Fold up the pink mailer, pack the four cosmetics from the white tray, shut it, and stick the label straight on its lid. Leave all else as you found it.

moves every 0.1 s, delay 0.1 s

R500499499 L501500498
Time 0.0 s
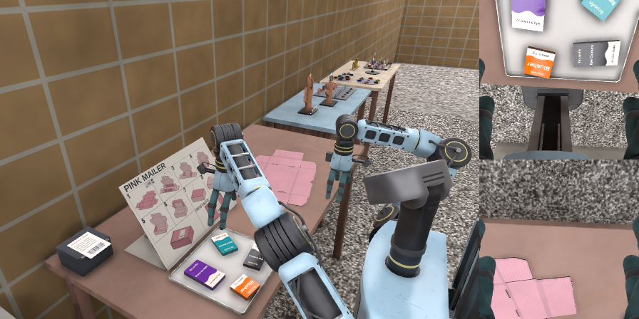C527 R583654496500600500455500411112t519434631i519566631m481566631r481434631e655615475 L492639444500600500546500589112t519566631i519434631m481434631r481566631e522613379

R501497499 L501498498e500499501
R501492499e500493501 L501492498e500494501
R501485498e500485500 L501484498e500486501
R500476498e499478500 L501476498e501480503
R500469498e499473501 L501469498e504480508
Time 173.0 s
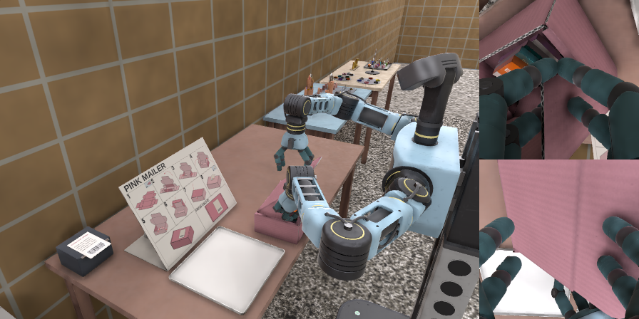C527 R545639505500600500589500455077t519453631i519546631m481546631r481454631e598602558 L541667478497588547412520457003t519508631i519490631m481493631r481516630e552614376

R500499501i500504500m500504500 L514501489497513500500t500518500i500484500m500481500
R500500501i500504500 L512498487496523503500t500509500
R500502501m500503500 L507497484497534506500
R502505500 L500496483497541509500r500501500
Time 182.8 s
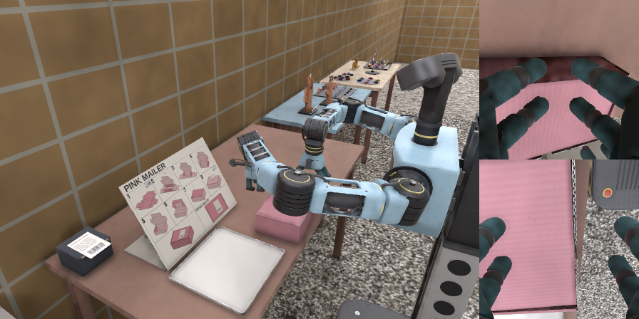C527 R563662516499600499586500449083t519451631i519551631m481551632r481450631e610612576 L517661513516591538523459588016t519516629i519484629m481485629r481516629e534611419

R497488578501508500500t500505500i500496500m500497500r500504500 L510477454510461481500
R497488579501508500500i500496500m500496500r500504500 L511478454510461481500
R497488579501508500500t500505500i500496500r500504500 L511478455510461481500
R497489573501508500500t500505500i500496500m500496500r500504500 L511481460509465482500
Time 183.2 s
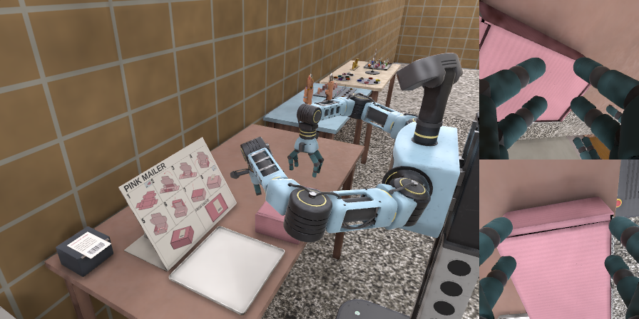C527 R562658544500600499580500440072t519457631i519546631m481548632r481454631e626613588 L519651497512582557470449580022t519519631i519481631m481481631r481519631e542611391

R498491562501507500500t500505500i500496500m500496500r500504500 L509484467507471485500
R499494545501505500500t500505500i500496500r500504500 L507489477505480489500
R500497526t500505500i500495500m500496500r500505500 L504494486
Rt500505500i500495500m500496500r500505500 L502498494501495497500
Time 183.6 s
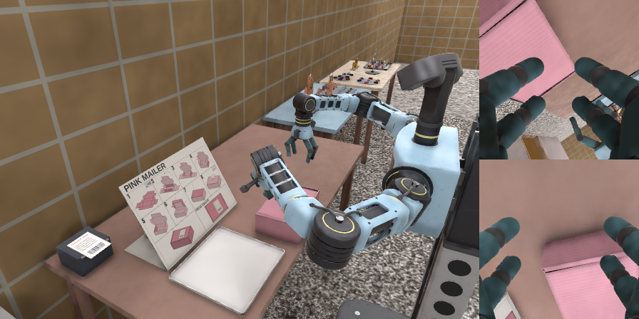C527 R561655563500600499576499435062t519463631i519542631m481544632r481459631e631613591 L522646486505575566440450562023t519520631i519480631m481480631r481520631e549613380

Rt500505500i500495500r500505500
Rt500505500i500495500m500496500r500505500
Rt500505500i500495500m500496500r500505500
R501499500t500505500i500495500m500496500r500505500
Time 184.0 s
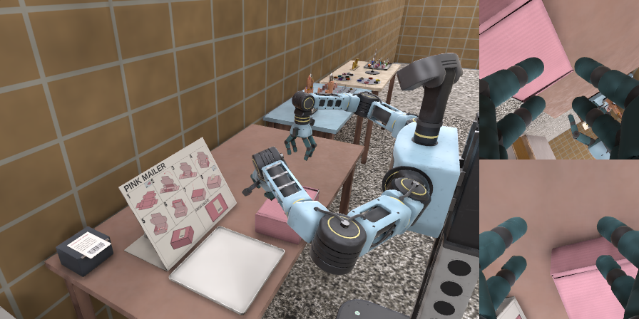C527 R561655564500600500576500435051t519469631i519536631m481540632r481464631e632613591 L521646486505575566437451560023t519520631i519480631m481480631r481520631e549614379

Rt500505500i500495500m500495500r500505500
Rt500505500i500495500m500495500r500505500
R501499499t500506500i500495500m500495500r500505500
Rt500506500i500495500m500495500r500505500
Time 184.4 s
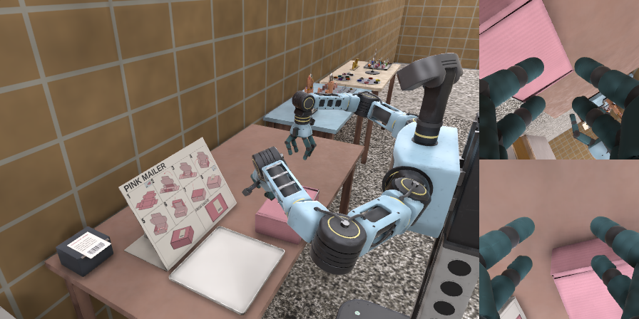C527 R561655564500600500576500435040t519475631i519531631m481535632r481469631e632613591 L522646486505575566437451560023t519520631i519480631m481480631r481520631e549614379

Rt500506500i500494500m500495500r500506500
Rt500506500i500494500m500495500r500506500
Rt500506500i500494500m500494500r500506500
Rt500506500i500494500m500494500r500506500
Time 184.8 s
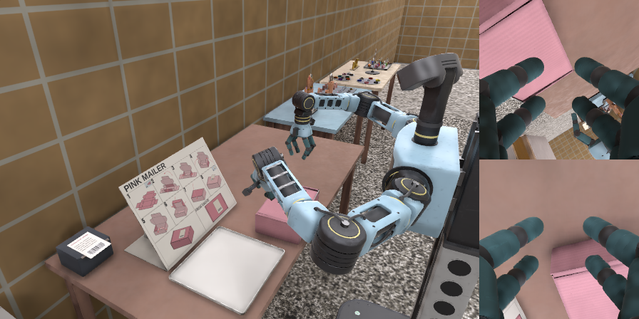C527 R561655564500600500576500435026t519482631i519525631m481530632r481475631e632613591 L522646486505575566437451560023t519520631i519480631m481480631r481520631e549614379

Rt500506500i500494500m500494500r500506500
Rt500505500i500494500m500494500r500506500
Ri500494500m500494500r500506500
Ri500494500m500494500r500506500
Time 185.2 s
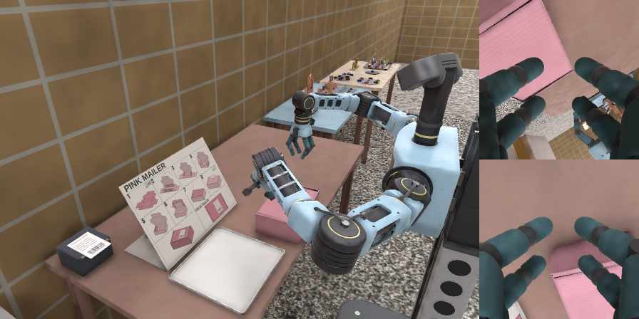C527 R561655564500600500576500435013t519489631i519518631m481523632r481482631e632613591 L522646486505575566437451560023t519520631i519480631m481480631r481520631e549614379

Ri500494500m500494500r500506500 L502499501501501500500
Ri500494500m500494500r500506500 L505496507506503501500e500497501
Rm500494500r500504500 L510492516513506501500
Rm500494500 L513485525522509503500
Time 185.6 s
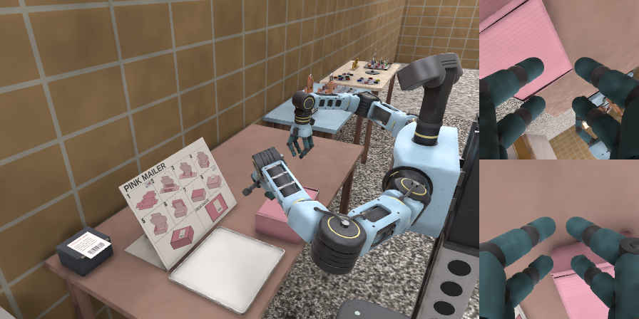C527 R561655564500600500576500435006t519490631i519512631m481517632r481488631e632613591 L522646486506574567438450560023t519520631i519480631m481480631r481520631e549613379

Rm500497500 L513477533531509506500
Rm500496500 L507468535539506509500e503509496
L495463532544498513500e504510495
L478463523543487517500e505510494
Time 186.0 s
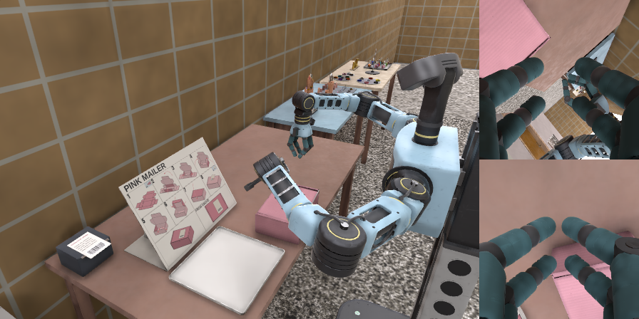C527 R561655564500600500576500435004t519490631i519510631m481512632r481490631e632613591 L526637498510546588447427544023t519520631i519480631m481480631r481520631e550616378

R501499500 L458472509537473519500e506513493
Re499501500 L442489492525461519500e506513493
Re500497500 L432512474510453517500e506514493
L433536457494449514500e507512493
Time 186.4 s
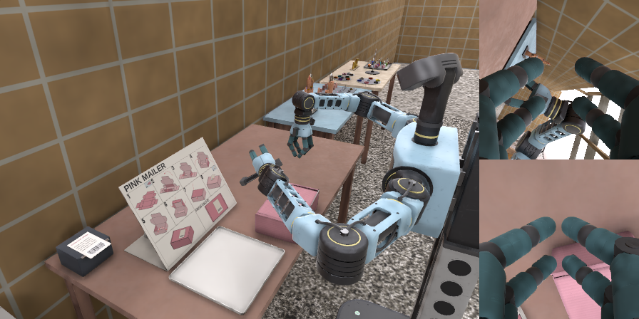C527 R561654564500600500576500435004t519490631i519510631m481510632r481490631e632613591 L512628501478508597459409498023t519520631i519480631m481480631r481520631e552619376

L442556445480451509500e507510494
L457568438470456503500e506508494
L473570439465465498500
L487563445466473495500
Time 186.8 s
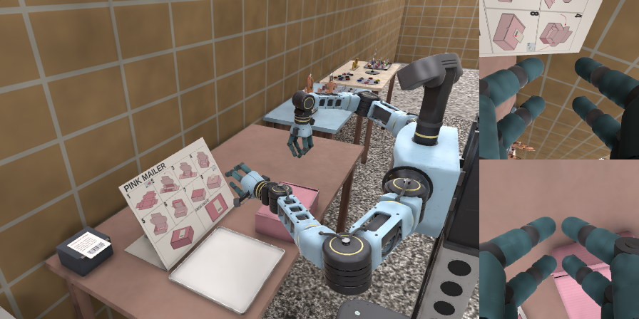C527 R561654564500600500576500435004t519490631i519510631m481510632r481490631e632612591 L492645484432520570471404498023t519520631i519480631m481480631r481520631e555622374

L497549456472482494500
L501532471481489495500
L502517484
hold
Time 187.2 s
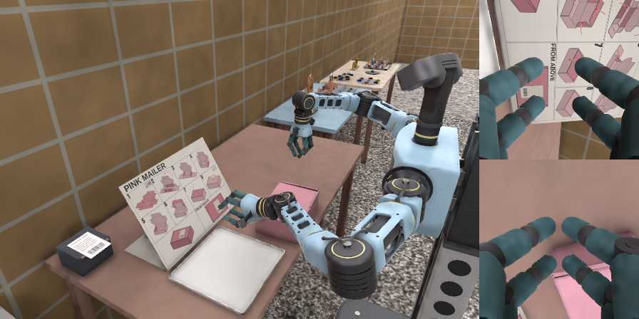C527 R561654564500600500576500435004t519490631i519510631m481510632r481490631e632612591 L490660471422539548465408518023t519520631i519480631m481480631r481520631e555623373

L501502498498499500500
hold
hold
hold
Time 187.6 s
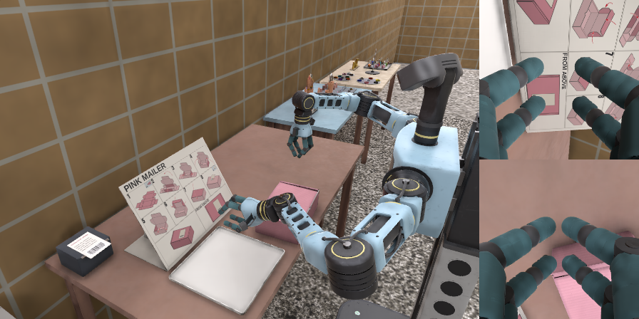C527 R561654564500600500576500435004t519490631i519510631m481510632r481490631e632612591 L490662469421542545463409521023t519520631i519480631m481480631r481520631e555623373

B502503500
B507511500
B513521500
B518531500
